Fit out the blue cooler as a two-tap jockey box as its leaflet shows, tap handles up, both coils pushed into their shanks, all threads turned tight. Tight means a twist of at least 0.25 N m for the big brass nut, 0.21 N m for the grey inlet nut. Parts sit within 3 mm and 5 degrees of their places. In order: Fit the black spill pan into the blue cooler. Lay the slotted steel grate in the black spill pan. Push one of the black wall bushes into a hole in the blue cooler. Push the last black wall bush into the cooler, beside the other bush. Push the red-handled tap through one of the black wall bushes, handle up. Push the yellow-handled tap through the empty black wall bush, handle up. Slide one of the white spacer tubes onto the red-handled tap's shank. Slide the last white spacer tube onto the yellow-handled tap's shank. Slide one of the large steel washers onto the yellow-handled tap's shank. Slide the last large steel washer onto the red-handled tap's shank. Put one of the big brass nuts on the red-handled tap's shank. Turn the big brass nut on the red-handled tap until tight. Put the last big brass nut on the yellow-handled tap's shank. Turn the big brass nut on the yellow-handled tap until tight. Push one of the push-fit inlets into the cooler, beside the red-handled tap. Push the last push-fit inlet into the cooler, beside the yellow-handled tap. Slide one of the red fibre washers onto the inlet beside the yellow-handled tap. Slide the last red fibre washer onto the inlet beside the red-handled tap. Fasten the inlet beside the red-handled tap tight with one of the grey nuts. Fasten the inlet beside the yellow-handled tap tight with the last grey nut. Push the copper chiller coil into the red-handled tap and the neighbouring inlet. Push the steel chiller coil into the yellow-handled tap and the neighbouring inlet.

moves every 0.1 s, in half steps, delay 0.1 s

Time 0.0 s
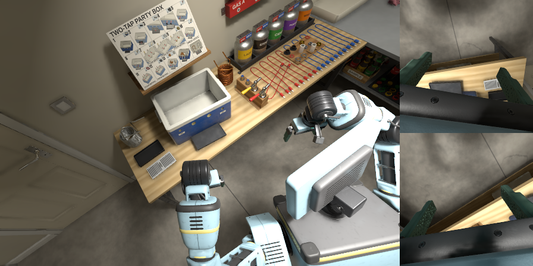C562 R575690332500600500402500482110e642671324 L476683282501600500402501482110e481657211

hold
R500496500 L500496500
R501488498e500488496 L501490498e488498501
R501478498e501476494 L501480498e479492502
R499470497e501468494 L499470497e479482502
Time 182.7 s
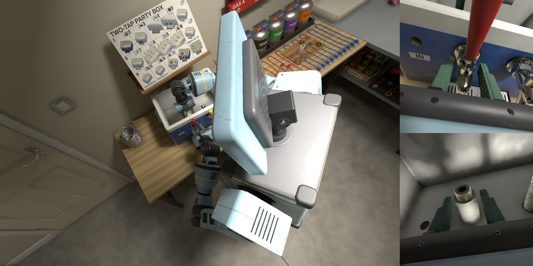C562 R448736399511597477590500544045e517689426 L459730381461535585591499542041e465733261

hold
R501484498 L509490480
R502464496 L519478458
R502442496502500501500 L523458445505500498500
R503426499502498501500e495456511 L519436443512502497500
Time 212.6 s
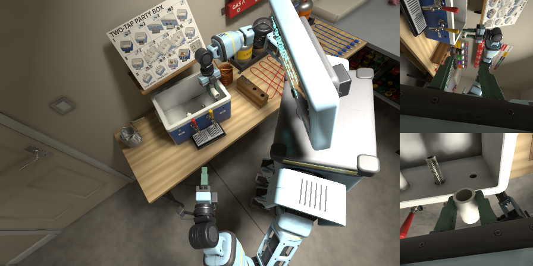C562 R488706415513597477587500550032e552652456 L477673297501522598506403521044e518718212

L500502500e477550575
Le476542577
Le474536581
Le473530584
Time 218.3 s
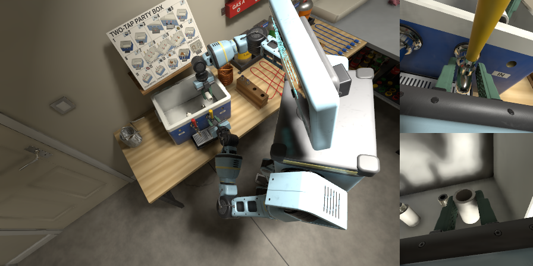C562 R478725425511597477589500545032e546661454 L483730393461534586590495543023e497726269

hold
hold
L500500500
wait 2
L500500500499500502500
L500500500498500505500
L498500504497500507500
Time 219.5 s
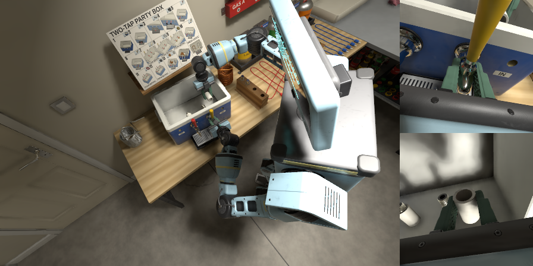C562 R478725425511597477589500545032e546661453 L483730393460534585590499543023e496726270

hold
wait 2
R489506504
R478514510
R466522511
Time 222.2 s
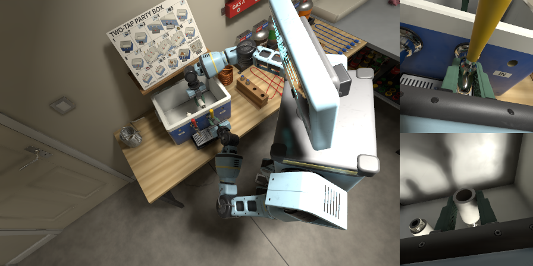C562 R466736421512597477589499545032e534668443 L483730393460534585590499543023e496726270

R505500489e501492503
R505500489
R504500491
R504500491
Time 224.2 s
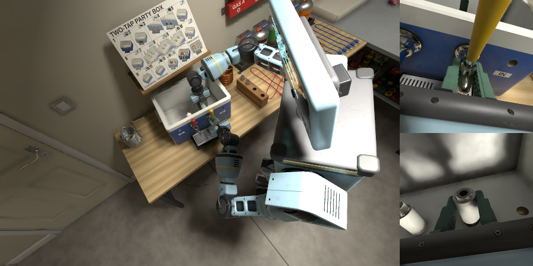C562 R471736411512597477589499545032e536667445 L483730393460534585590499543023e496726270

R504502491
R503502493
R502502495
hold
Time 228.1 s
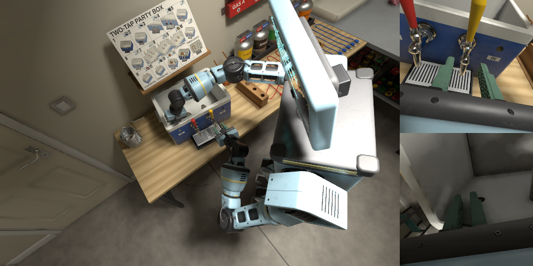C562 R426729381469594485584534541014e515667415 L491723375460534585590499543041e497726255

R517508464
R521506455
R520506452
R522506453
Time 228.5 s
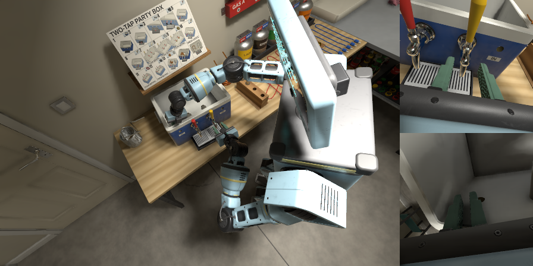C562 R428729379470594485584534542013e515666415 L491724376460535585590499543041e497726255

R519506458
R517504462
hold
R512504475
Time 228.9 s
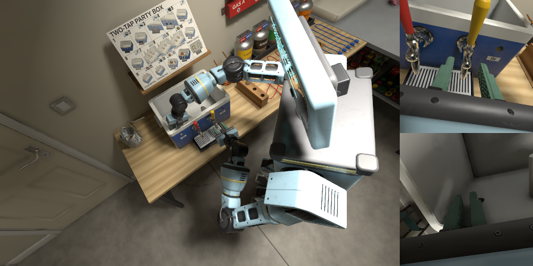C562 R430730375470594484584534542013e515666415 L491724376460535585590499543041e497726255

hold
hold
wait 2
L502498496
L502498495
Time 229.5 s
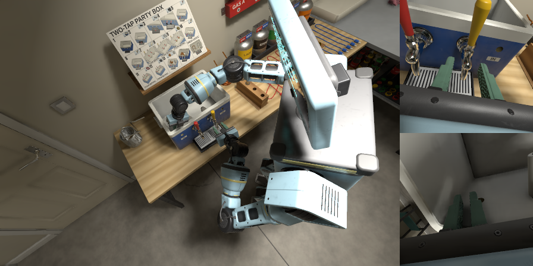C562 R430729374470594484584534542013e515666415 L491723376460535585590499543041e497726255

hold
hold
hold
R509482495502504501503 L508500493500486500500
R509456509502504501511 L512500488500472500500
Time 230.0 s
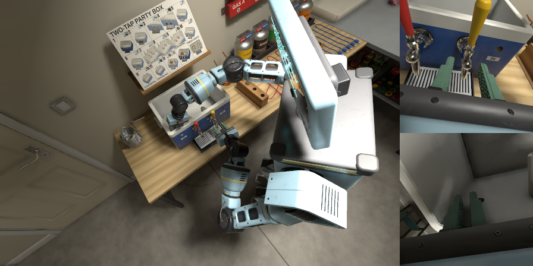C562 R430729374470594484584534542014e515666416 L491724375457535583589499546041e499727256

R515412520 L521498483500458500500e572552550
R521388527502502501506e519434535 L526500481499448502500
R519382522e517432525 L526502481499442502500
R512390512e513442510 L525502479500442500500
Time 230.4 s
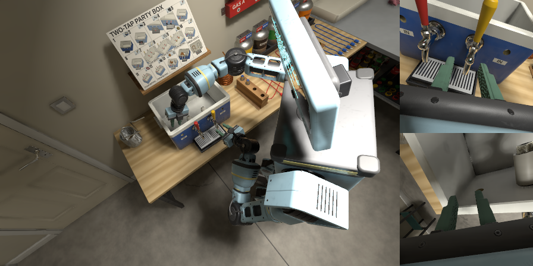C562 R433710378469594486584534541030e519654422 L495723371434535567571499571041e515738268

R505428504e506464501 L526500477500442500500
R500476500 L528500478499444502500
L524502482499454502500e572510559
L517500488499466502500e556504541
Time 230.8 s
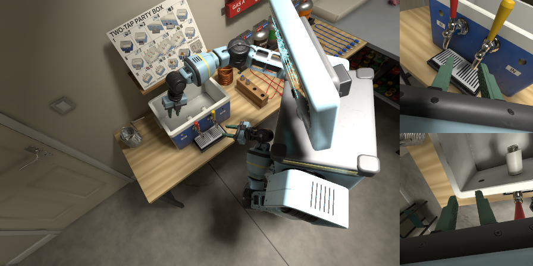C562 R434698379469594486585534541030e519649422 L500723367413535535537499593041e531742283

L510500492500482500500
L504500495500494500500
hold
hold
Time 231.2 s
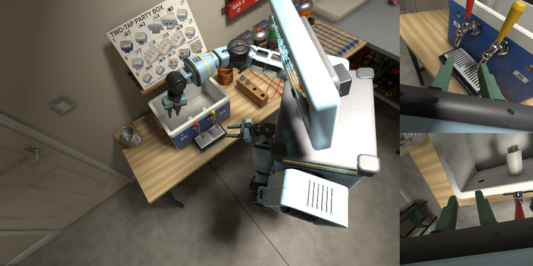C562 R434698379469594486585534541030e519649422 L501723365409535524525498597041e535742285

hold
hold
L498500504
L498502504
hold
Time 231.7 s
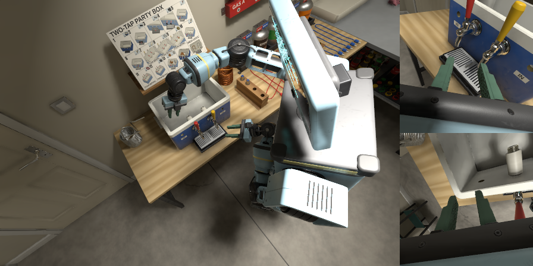C562 R434698379469594486585534541030e519649422 L501723366409534524525499597041e534742286

hold
hold
L500500500e490498502
Le471492506
Le457488507
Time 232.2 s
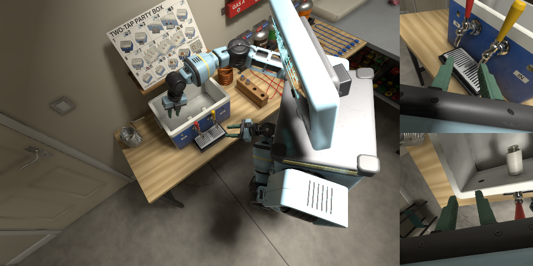C562 R434698379469594486585534541030e519649422 L501723366409534524525499597041e532741286

L497500501e464488506
Le482494505
L500500500
hold
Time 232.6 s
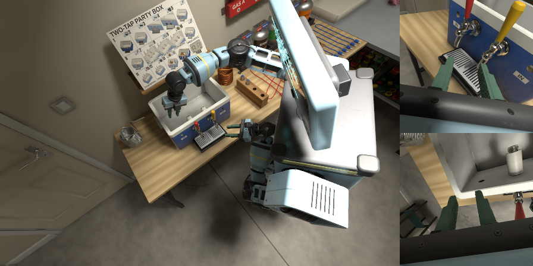C562 R434698379469594486585534541030e519649422 L501724366409534525526499597041e527740287

hold
hold
L500500500
B499499494
B498497483
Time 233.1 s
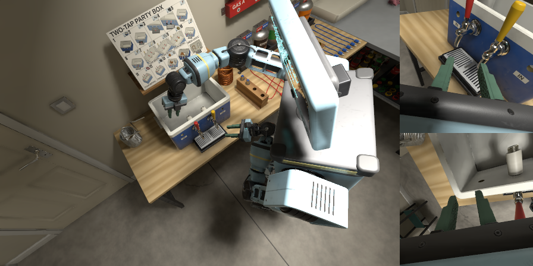C562 R434698380469594486585534541030e520649422 L501723366410535525526499596041e527740287

B497495470
B496493458
B494491446
B493489437
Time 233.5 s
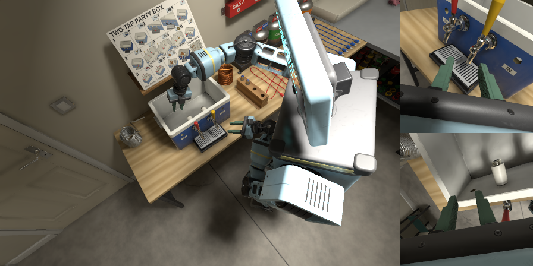C562 R443698395468594489588534532030e535649430 L508723375412535534535499593041e526740295

B492488431
B491488427
B491487424
B491487424
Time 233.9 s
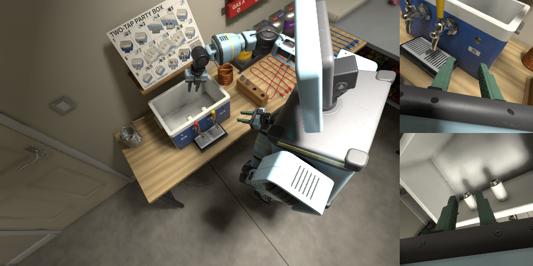C562 R466698425466594496593534513030e565649440 L526723392421535551554499584041e526740311

B491488427
B492489432
B493490438
B494491447
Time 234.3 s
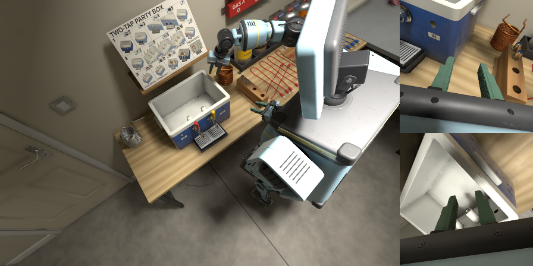C562 R496698450466594503594534493030e594649444 L547723404434534567571499570041e530740325

B495493458
B497495471
B499498484
hold
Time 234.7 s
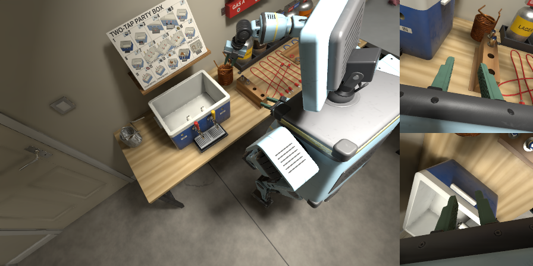C562 R514698460467594507592534482030e608649443 L560723409442534574579499562041e533740331

hold
hold
hold
hold
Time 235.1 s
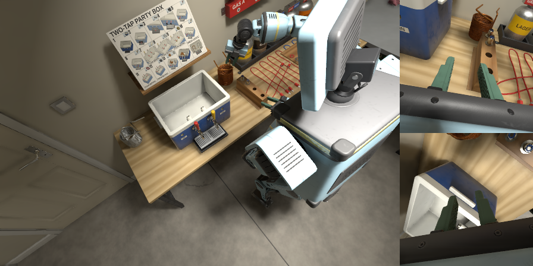C562 R514698460467594507592534482030e608649443 L559723409443535574579499562041e532740331

R526514514506500496500
R556528528514502493504
R584540543521502492500
R600546550524502491504e580500528
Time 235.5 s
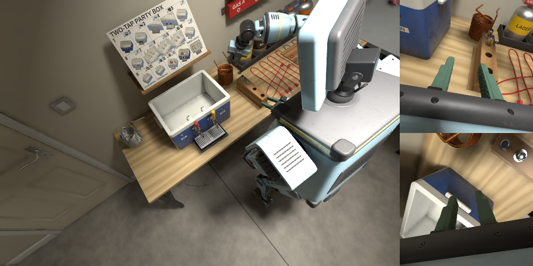C562 R524703465471594516593532484034e617650447 L559723409443535574579499562041e532740331

R606550553525504489500e582498522
R606548553526504487500e578500516
R606550553526504487500e576506513
R606550553526502487506e575508510
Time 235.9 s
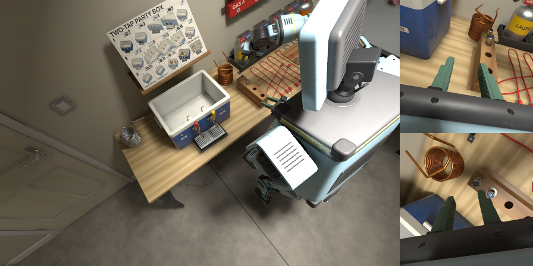C562 R544712475478592533595527487038e634650451 L559723409443535574579499562041e532739330

R606550551526502487500e572512506
R606548551527504488500e571516504
R604546552527504490500e568518500
R606550551526504487505e565522497
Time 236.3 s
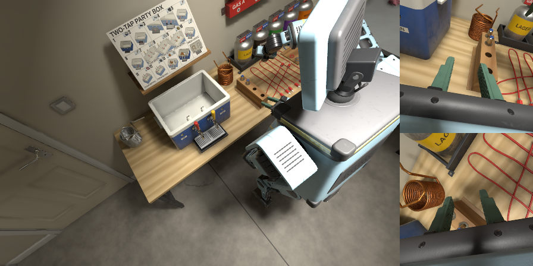C562 R570725487487584552597521490044e650653451 L559724409443535574579499562041e532740331

R606544553527502488500e562522493
R604546552527502488503
R606550551526504487500
R606546551527504490503
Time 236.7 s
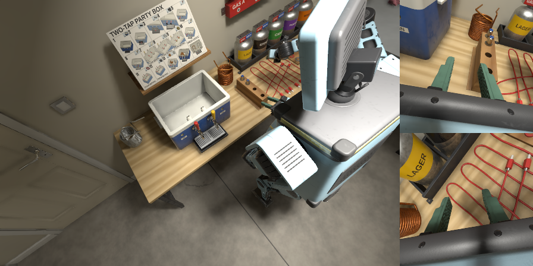C562 R593735498496573568599514491052e663659450 L559723409443535574579499562041e532740330

R605546548527504490500e560544484
R605546548527502488503
R605546550527502488500
R605544550527504488503e542544480
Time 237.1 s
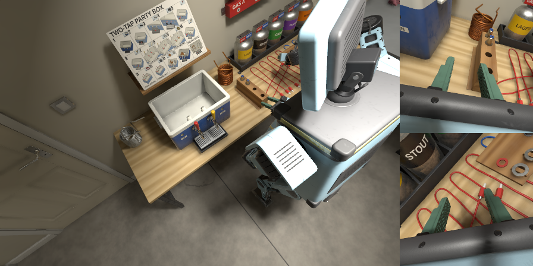C562 R616745509502558581599508492058e674668446 L560723409443535574579499562041e532740331

R607546549526504487500
R604544547525502489500
R582534537521502492500
R559524525516502494500
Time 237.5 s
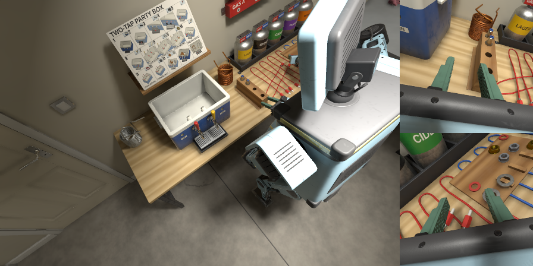C562 R637754519508543590600501490061e680676442 L560723409443535574579499562041e532740331

R528512515
R509504504503500499500
hold
hold
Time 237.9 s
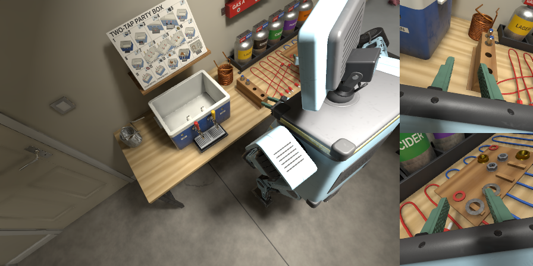C562 R641755520509539592600500490061e680677442 L559723409443535574579499562041e532740331

R510520516
R518540528501502498496
R514546526
R504538520500500500494
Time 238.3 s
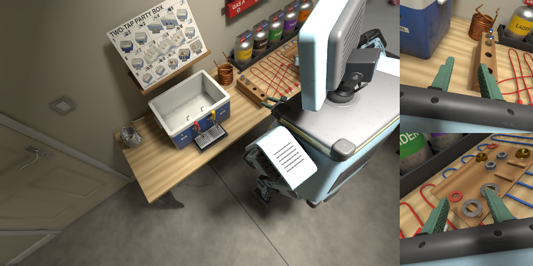C562 R644761524510539592599500489057e676682443 L560723409443535574579499562041e532740331

R501532512
R501528507
R500518504
hold
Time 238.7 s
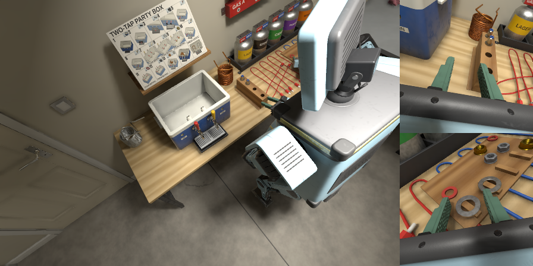C562 R644768527510539592599500489055e673686443 L559723409443535574579499562041e532740331

hold
R499500497500500500460
R500500500500500500460
R500500500500500500460
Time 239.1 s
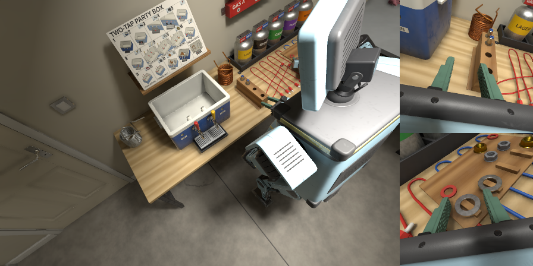C562 R644768527510539592599500489041e673686443 L559723409443535574579499562041e532740331

R500500500500500500460
hold
hold
R500490500e501488503
R500478500
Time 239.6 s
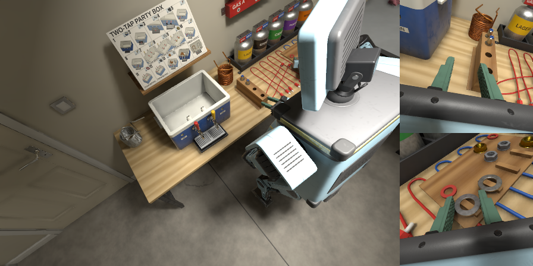C562 R644768527510539592599500489040e673685444 L559723409443535574579499562041e532740331

R498456499
R494438495496500500500
R473422481485498500500
R451418467473498501500
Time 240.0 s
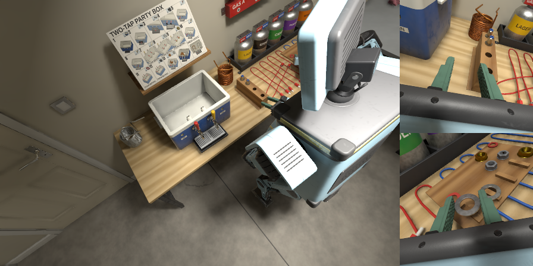C562 R643757526510541590599499490040e679676443 L559723409443535574579499562041e532740331

R439418457467498500500
R431420453464498501500e512440499
R430420451462498500500e498442504
R432422451462498500500
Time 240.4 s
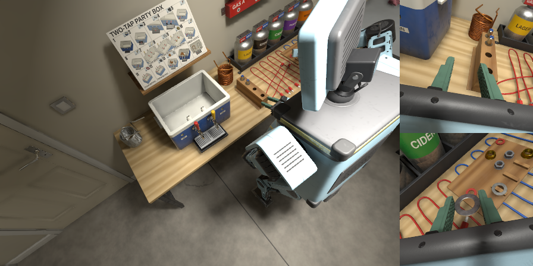C562 R627737515507564576600498492040e683664442 L559723409443534574579499562041e532740331

R444438459469498501500
R459452470478498501500
R479476484
R491492496496500500500
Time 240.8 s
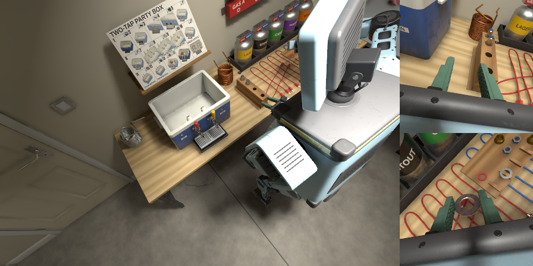C562 R618726508506576565600497494040e681658443 L559723409443535574579499562041e532740331

hold
hold
B500501501
B502503508
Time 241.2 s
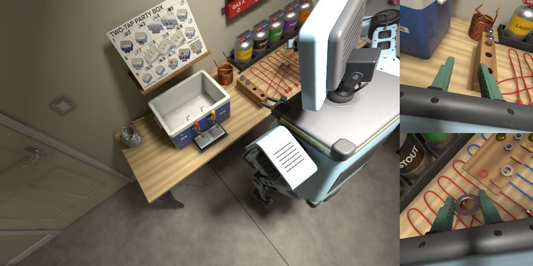C562 R618727508506577564600497494040e680658443 L559723409443535574579499562041e532740330

B504508521
B507514535
B509520549
B511524559
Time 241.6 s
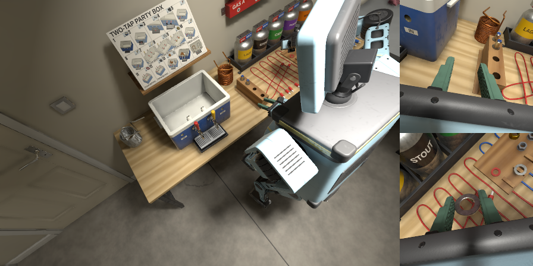C562 R600727509501577564600498501040e663658450 L549723406437534570574499567041e527740324

B512527567
B512529572
B512529573
B512528571
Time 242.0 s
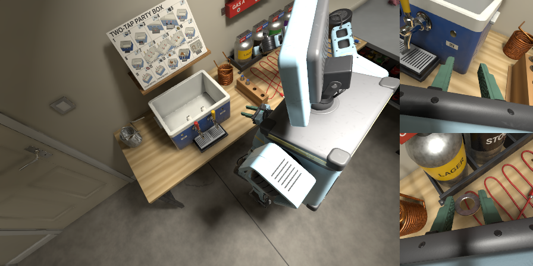C562 R550727504488577563598497522040e623658459 L522723392424535555559499581041e516740307

B512526566
B510523558
B508519547
B506513533
